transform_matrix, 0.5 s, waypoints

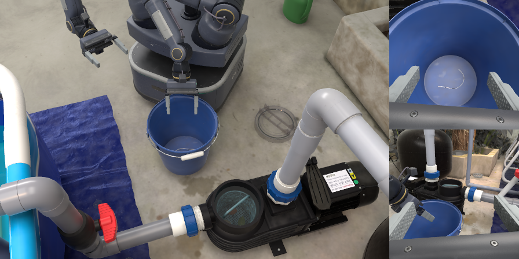R 400 -105 485, 37 92 -8, 92 -36 12, 110. L 381 166 297, 53 26 -80, 44 -90 0, 95. Camera 1097 584 1393, -50 -25 -83, -44 90 -1
right matrix: -0.081 0.924 0.373 0.400 0.115 -0.363 0.925 -0.105 0.990 0.117 -0.077 0.485; gripper: 0.110
left matrix: 0.724 0.435 0.535 0.381 0.349 -0.900 0.260 0.166 0.595 -0.002 -0.804 0.297; gripper: 0.095

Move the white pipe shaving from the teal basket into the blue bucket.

right matrix: -0.081 0.924 0.374 0.400 0.116 -0.364 0.924 -0.104 0.990 0.119 -0.078 0.485
left matrix: 0.723 0.437 0.535 0.359 0.350 -0.900 0.261 0.156 0.595 -0.002 -0.803 0.339
